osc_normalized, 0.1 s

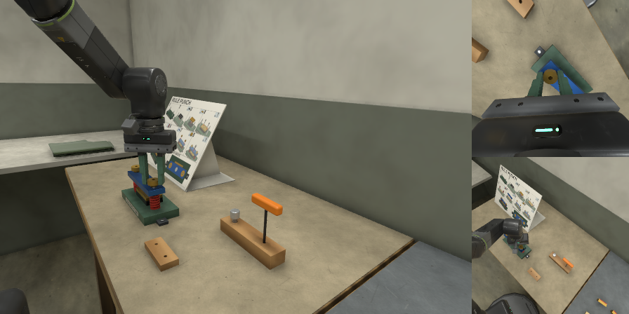R 394 320 102, 0 0 -100, -89 45 0, 28. Base. Camera 330 -331 342, 38 88 -28, 92 -39 2

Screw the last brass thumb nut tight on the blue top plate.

[0.000, 0.000, 0.000, 0.000, 0.000, -0.004, 1.00, 0.000, 0.000, 0.000]
